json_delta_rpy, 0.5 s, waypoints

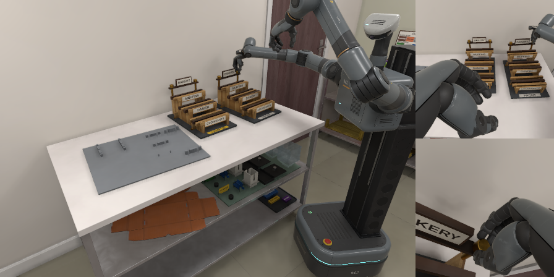R 513 -770 219, 2 -3 -100, 35 -94 3, 17, tips 17 31 123, 25 64 125, 6 64 124, -13 41 63. L 467 -4 522, -40 -34 -85, -76 64 10, 29, tips 17 -24 123, 26 -70 125, 6 -70 124, -15 -70 121. Base. Camera 885 1125 728, -7 -87 -48, -100 9 -3

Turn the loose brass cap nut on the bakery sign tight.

{"right": {"position": {"x": -0.3, "y": 0.5, "z": -0.8}, "rotation": {"roll": -0.4, "pitch": 0.1, "yaw": -27.9}, "grip": 0.18, "thumb": {"thumb_x": -0.2, "thumb_y": -1.5, "thumb_z": 0.0}, "index": {"index_x": -0.1, "index_y": 1.2, "index_z": 0.0}, "middle": {"middle_x": 0.0, "middle_y": 1.3, "middle_z": -0.1}, "ring": {"ring_x": 0.0, "ring_y": 0.0, "ring_z": 0.1}}, "left": {"position": {"x": -0.2, "y": 0.8, "z": 0.5}, "rotation": {"roll": 0.1, "pitch": 0.0, "yaw": -0.2}, "grip": 0.30, "thumb": {"thumb_x": 0.0, "thumb_y": 0.2, "thumb_z": 0.0}, "index": {"index_x": -0.4, "index_y": 0.7, "index_z": 0.0}, "ring": {"ring_x": 0.4, "ring_y": -0.4, "ring_z": 0.0}}, "base": {"forward": 0.1, "left": 0.0, "turn_left": 0.0}}
